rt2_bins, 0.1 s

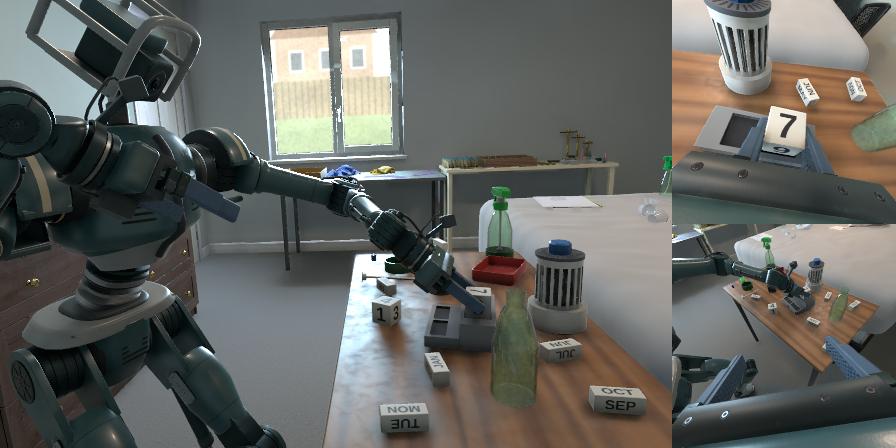R 383 -172 309, 23 81 -55, 97 -21 9, 110. L 626 252 75, 77 16 -62, 20 -98 0, 44. Base. Camera 802 -580 401, -48 85 -20, 88 48 -5

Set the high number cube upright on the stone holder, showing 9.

0 128 128 128 128 128 128 0 128 128 127 128 128 128 175 128 128 128
